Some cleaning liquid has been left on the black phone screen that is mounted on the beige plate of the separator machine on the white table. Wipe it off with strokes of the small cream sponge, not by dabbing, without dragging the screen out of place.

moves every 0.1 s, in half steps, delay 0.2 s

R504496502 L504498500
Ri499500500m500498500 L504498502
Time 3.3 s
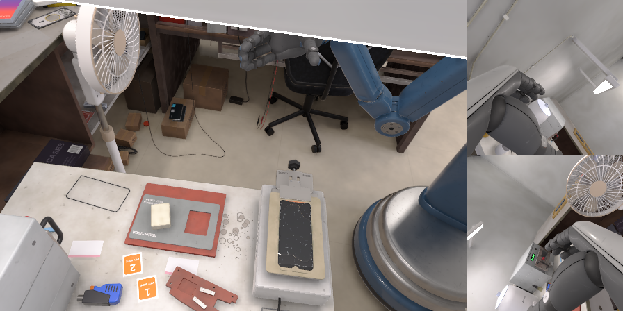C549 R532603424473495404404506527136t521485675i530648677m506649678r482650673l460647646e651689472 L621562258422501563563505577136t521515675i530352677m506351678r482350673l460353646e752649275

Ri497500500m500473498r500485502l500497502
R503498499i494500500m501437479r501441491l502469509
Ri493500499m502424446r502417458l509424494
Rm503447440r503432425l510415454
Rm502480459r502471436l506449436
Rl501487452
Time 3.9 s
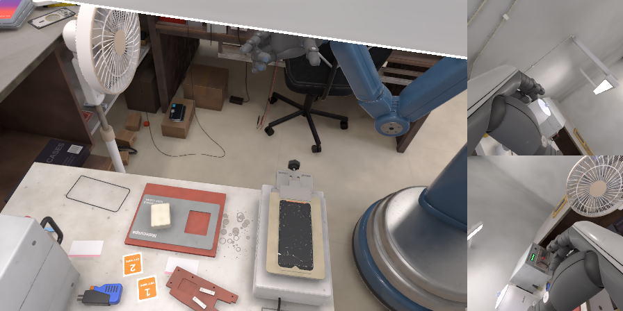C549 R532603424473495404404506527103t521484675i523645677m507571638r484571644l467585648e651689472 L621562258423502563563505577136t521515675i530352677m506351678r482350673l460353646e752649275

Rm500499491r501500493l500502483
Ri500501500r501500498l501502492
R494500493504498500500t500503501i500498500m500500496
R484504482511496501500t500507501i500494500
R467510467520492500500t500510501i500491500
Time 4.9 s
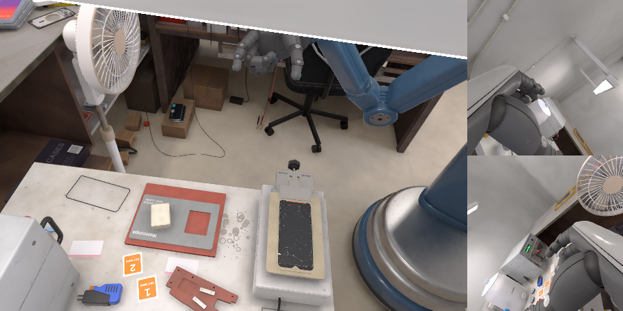C549 R521608412482516403402501519074t522500677i522629678m509562606r486557594l470556585e633680482 L621562258422502563563505577136t521515675i530352677m506351678r482350673l460353646e752649275

R440518434538488500500t499511500i499490500
R442518435536490499500t500510500i500489500
R441520437536490499500t500510500i500495500
R441520437535490501500t500501500i500499500
R440520434535490501500t500502500i500495500m500500499r499500498l500500499
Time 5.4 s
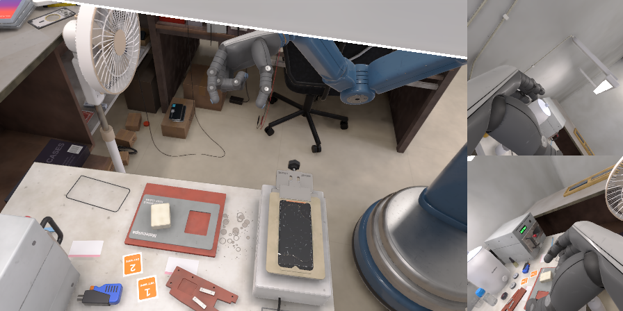C549 R505617395494547412400499506049t521517677i521612678m509562606r486557594l470556585e609662488 L621562258422502563563505577136t521515675i530352677m506351678r482350673l460353646e752649275

R439520432535488501500t500499500i500498500r499500500l500499500
R440522434535490501500t500504500
R443526438530492501500t500502500i500499500r500501500
R445534443523494502500t500506499i500494499m500500498r500501498l501501498
R449544448514498502500t500503500i500500499m500500501r500501500l500501500
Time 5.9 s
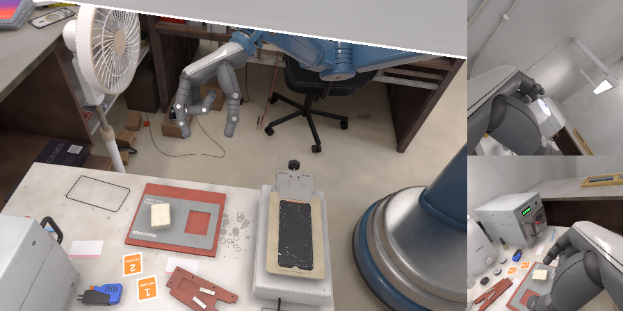C549 R487626376506574433400500491043t521521677i521609678m509562605r486557594l470555585e586639485 L621562258422502563563505577136t521515675i530352677m506351678r482350673l460353646e752649275

R453556449507500503500i500502500r500500501
R455564450
R457566451
R461562455499504502500
R469552463
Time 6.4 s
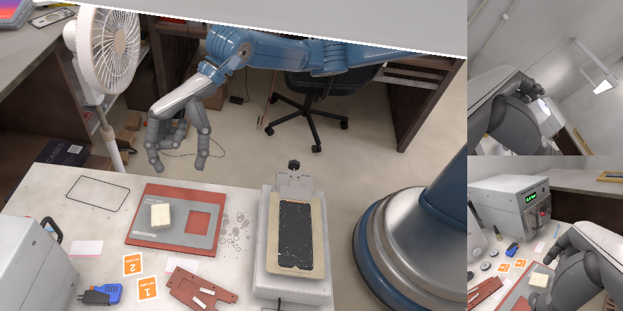C549 R474643363508579439401501488041t521524677i521609678m509562606r486557594l469556585e579636472 L621562258422502563563505577136t521515675i530352677m506351678r482350673l460353646e752649275

R478542472
R489530482
R494518489
R498508495
hold
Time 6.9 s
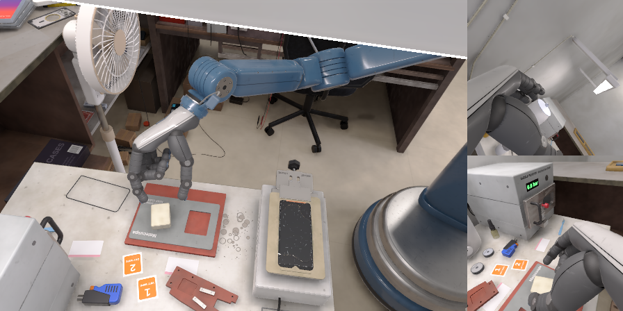C549 R468653357507579439401501489040t521524677i521609678m509562606r486557594l469556585e579639463 L621562258422502563563505577136t521515675i530352677m506351678r482350673l460353646e752649275

hold
hold
hold
hold
R504494500
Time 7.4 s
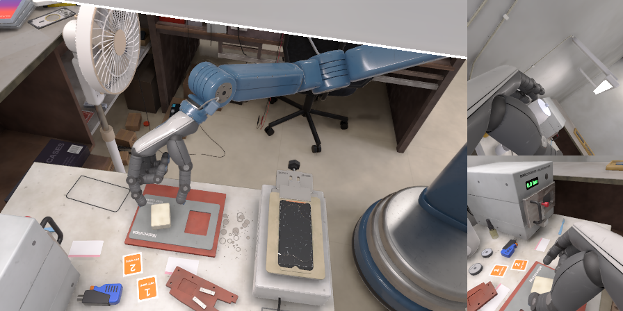C549 R467654356506579439400500490040t521524677i521609678m509562606r486557594l469556585e579640463 L621562258423502563563505577136t521515675i530352677m506351678r482350673l460353646e752649275

R506492501
R505492503
hold
hold
R500512500500498500500
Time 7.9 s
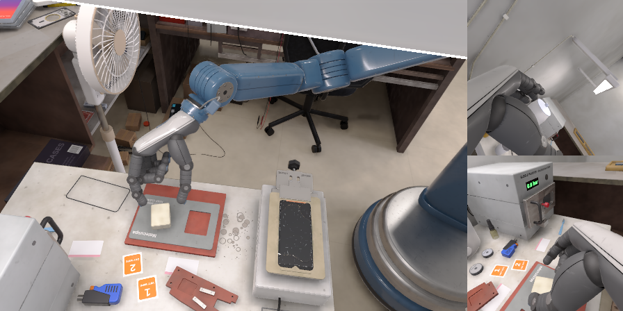C549 R468654356506579439400500490040t521524677i521609678m509562606r486557594l469556585e579640464 L621562258423501563563505577136t521515675i530352677m506351678r482350673l460353646e752649275

R496526500t500499500i500501500
R492540498
R491544500500498500500
R496540500
R499530502t500503500i500498500
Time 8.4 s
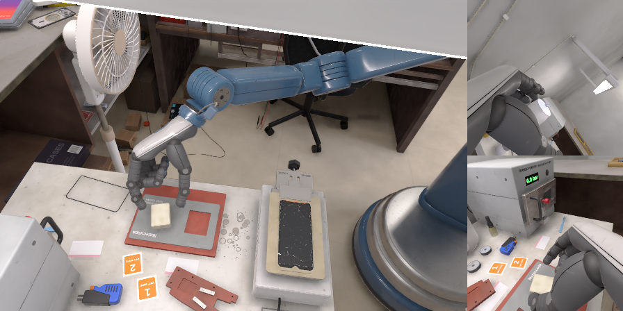C549 R466662356508579439401500488041t521523677i521610678m509562606r486557594l469556585e580641461 L621562258422502563563505577136t521515675i530352677m506351678r482350673l460353646e752649275

R504522502t500507500i500495500
R504516502t500510500i500492500
R504510502t500511500i500490500
R502504501t500510500i500489500
Rt500504500i500495500
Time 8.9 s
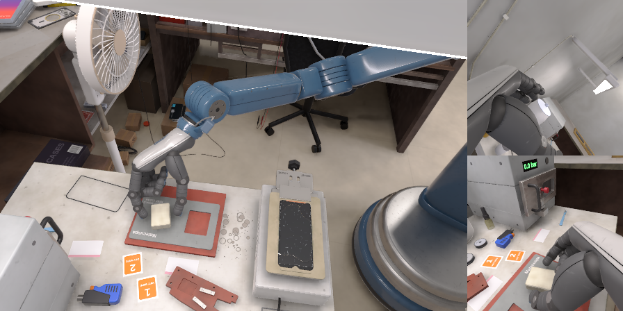C549 R465668356508579439401500488030t521531677i522604678m509562606r486557594l469556585e581644461 L621562258423502563563505577136t521515675i530352677m506351678r482350673l460353646e752649275

Rt500503500i500495500
Rt500502499i500497499m500500499r500500499
Rt500507498i500493498m500500497r500500497l501500498
Rt501510498i501490498m500499495r500500496l501501496
Rt501510498i501491498m500500495r500500496
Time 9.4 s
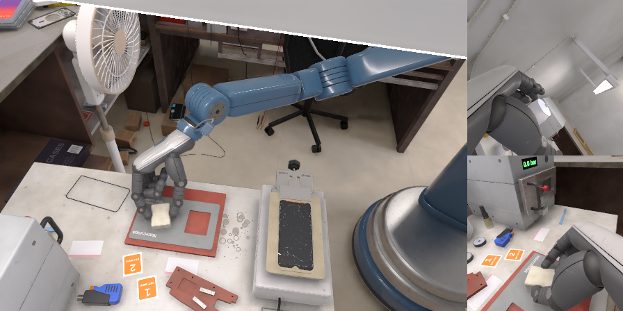C549 R465669356507579439401500488019t521538677i522596678m509562605r486557594l469556585e581644461 L621562258423502563563505577136t521515675i530352677m506351678r482350673l460353646e752649275

Rm500500495r500500496l501501496
Ri500495499m500500496r500500496l501501497
Rm500500496r500501496l501501497
Rm500500496r500501496l500501497
R504494502t500502500i500499500m500500496r500501496l500501497
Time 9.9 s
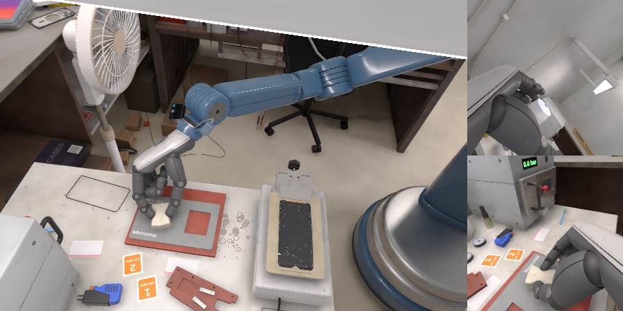C549 R465669356507579439401500488009t522545675i522589677m509562597r486557587l470558578e581644461 L621562258423502563563505577136t521515675i530352677m506351678r482350673l460353646e752649275

R504484500t499500500m500501496l500501497
R506472501t499499501i499501501m500501499r499502499l500500499
R511452501500502500500m500500502r500501501l501499502
R517436501500504500500m500500505r500500503l501498503
R529420498500504500500m500500506r500499504l501498504
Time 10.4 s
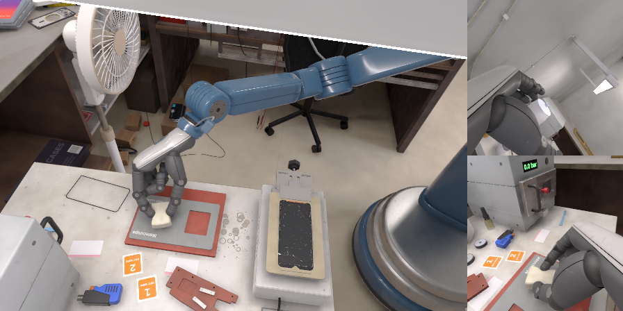C549 R466665356507579439401500489013t521543676i522591678m509563592r486559583l469559575e580642462 L621562258423502563563505577136t521515675i530352677m506351678r482350673l460353646e752649275

R541414497500506500500m500500505r500499504l501499504
R556418498500508500500m500500504r500499504
R572428498500508500500m500500503l500499502
R584444495500508500500m499500503r500500502l500499502
R593458495501506498500t500501500r500500502
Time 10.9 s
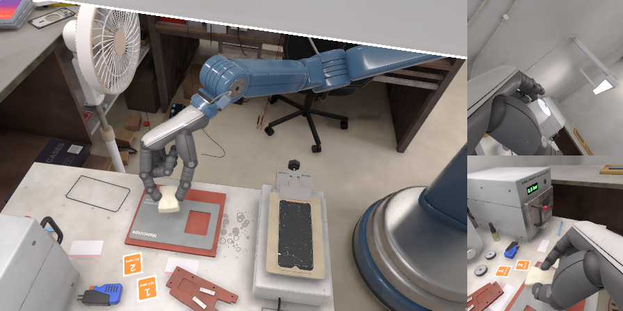C549 R476645356502579438400499496014t521542677i521592678m509562600r486558589l470556580e581641468 L621562258423501563563505577136t521515675i530352677m506351678r482350673l460353646e752649275

R600472494499506497500m500500502
R605480494499506497500i500498500l501500501e518516522
R609490494501506498500
R611498494502506496500m500500501r500500501
R611506494502506496500t500503499
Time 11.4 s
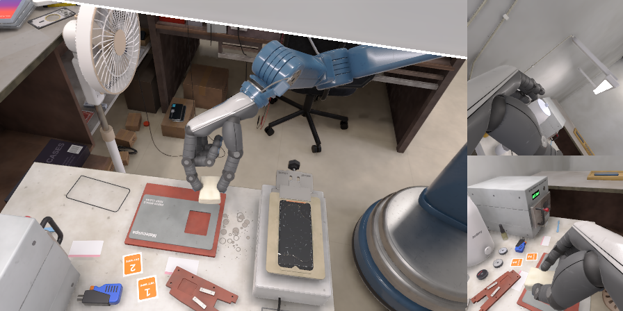C549 R500637355496578438400499505015t521541677i521593679m509561603r486557591l470555583e587646476 L621562258423501563563505577136t521515675i530352677m506351678r482350673l460353646e752649275

R607508493502504496500
R609508494501504498500
R609508494501504498500
R605508494501504498500t500502500e517520497
R596508494502504496500e512516493
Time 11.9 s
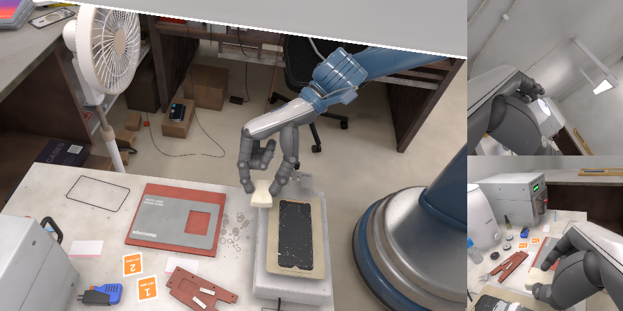C549 R531638354491578438401499513013t521542677i521593679m509561603r486557592l470555583e595654479 L621562258423501563563505577136t521515675i530352677m506351678r482350673l460353646e752649275

R575510495502502496500e511514492
R554510497
R536510499
R522506499501500498500
R512502499
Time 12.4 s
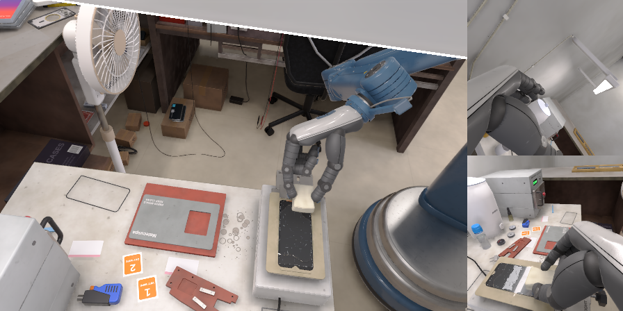C549 R547641353490578439401500516014t521542677i521593679m509561603r486557592l470555583e599658479 L621562258423501563563505577136t521515675i530352677m506351678r482350673l460353646e752649275

hold
hold
hold
hold
R499504502
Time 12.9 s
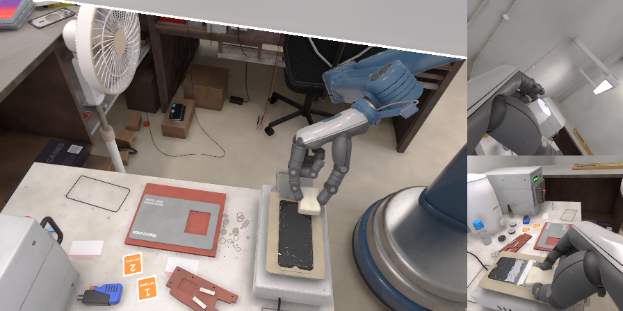C549 R549642353490579439401500516014t521542677i521593679m509561603r486557592l470555583e599659478 L621562258423502563563505577136t521515675i530352677m506351678r482350673l460353646e752649275

R497510501
R498518495
R500520487
R500514476
R499502469
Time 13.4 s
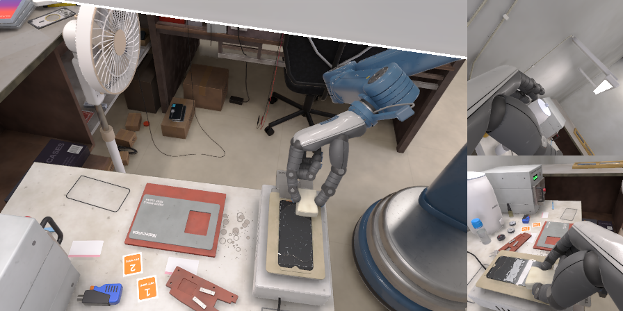C549 R548645352490579439401500516014t521542677i521593679m509561603r486557592l470555583e601660478 L621562258423502563563505577136t521515675i530352677m506351678r482350673l460353646e752649275

R498498457
R499498446e477500445
R497498441e478498439
R496496443
R497498441
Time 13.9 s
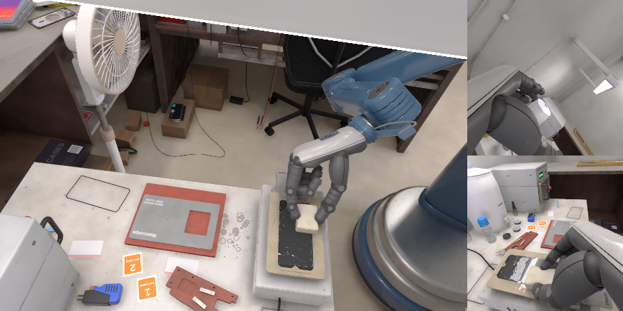C549 R547646341490579439401500516014t521542677i521593679m509561603r486557592l470555583e596661466 L621562258422502563563505577136t521515675i530352677m506351678r482350673l460353646e752649275

R497498441
R497496441
R497496446
R499488460
R502480477
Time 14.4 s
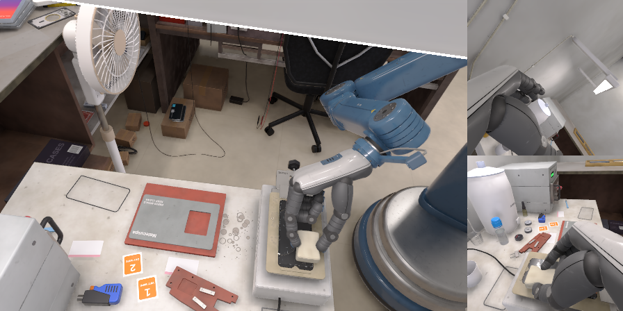C549 R545646325490579439401500516014t521542677i521593679m509561603r486557592l470555583e594662450 L621562258423502563563505577136t521515675i530352677m506351678r482350673l460353646e752649275

R502472496
R502470514e488486503
R492478549
R482488582
R477494597
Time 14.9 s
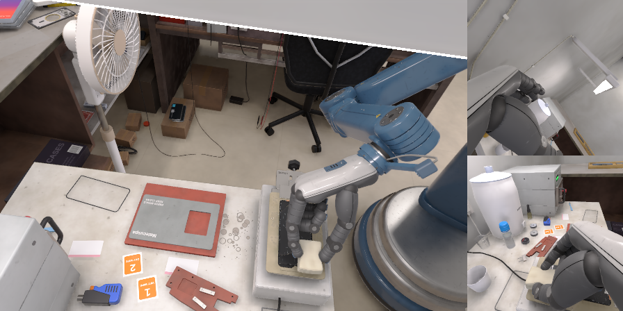C549 R545641323490579439401500516014t521542677i521593679m509561603r486557592l470555583e592659450 L621562258423501563563505577136t521515675i530352677m506351678r482350673l460353646e752649275

R474496598
R475500596
R478502589e517486585
R488508563502500501500
R498516532
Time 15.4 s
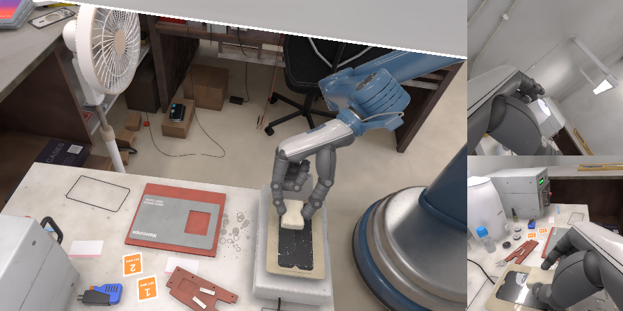C549 R537641350490578438401500516014t521542677i521593679m509561603r486557592l470555583e596657475 L621562258422502563563505577136t521515675i530352677m506351678r482350673l460353646e752649275

R504522502
R502522486
R501514474 L503498499
R499502469
R498498457
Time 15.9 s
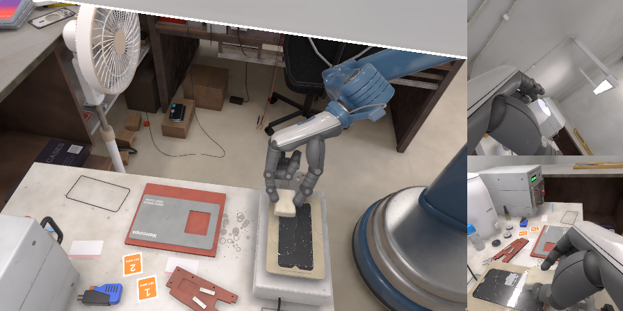C549 R536646352490579439401500516014t521542677i521593679m509561603r486557592l470555583e599659477 L621562258423502563563505577136t521515675i530352677m506351678r482350673l460353646e752649275

R496496447
R497498441
R497498441
R496498443e484500440
R497496441e486500440
